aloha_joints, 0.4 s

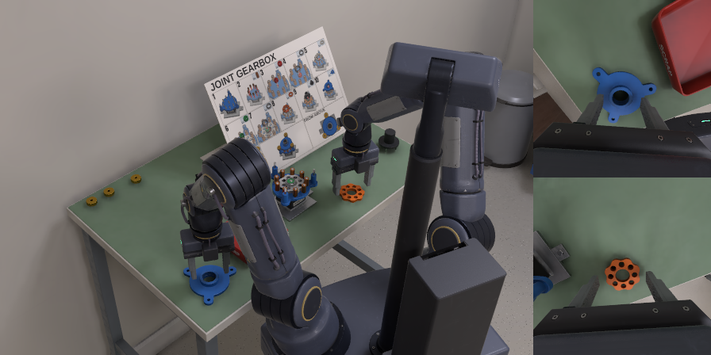R joints -16 30 -6 108 -23 48 27, 430 -149 32, 0 0 -100, 1 -100 0, 80. L joints -55 6 -70 133 -20 42 -9, 291 286 41, 0 0 -100, -16 -99 0, 63. Torso joints 460. Base. Camera -775 595 1282, 69 -29 -66, -39 -92 0
[-0.962, 0.110, -1.220, 2.316, -0.354, 0.727, -0.159, 0.57, -0.287, 0.521, -0.099, 1.890, -0.400, 0.841, 0.474, 0.72, 0.460, 0.000, 0.000, 0.000]

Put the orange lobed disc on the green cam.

[-0.963, 0.110, -1.221, 2.316, -0.355, 0.727, -0.158, 0.57, -0.282, 0.552, -0.109, 1.901, -0.407, 0.800, 0.488, 0.36, 0.460, 0.000, 0.000, 0.000]
